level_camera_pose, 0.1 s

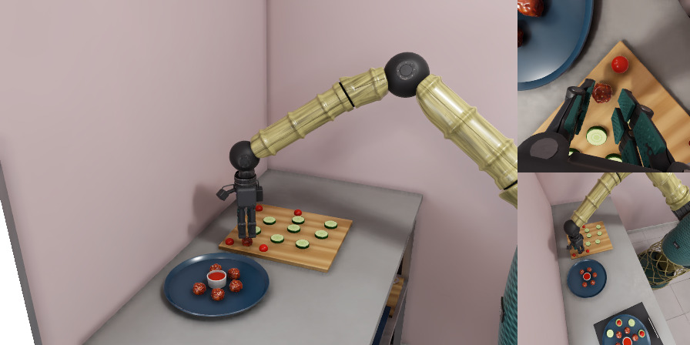R -45 789 1368, 0 100 0, -8 0 100, 37. Base. Camera 1659, 0 41 91, 100 1 0
R489697592500600500492500600037 B500500500

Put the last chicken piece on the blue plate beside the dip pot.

R489698592501600500492500600037
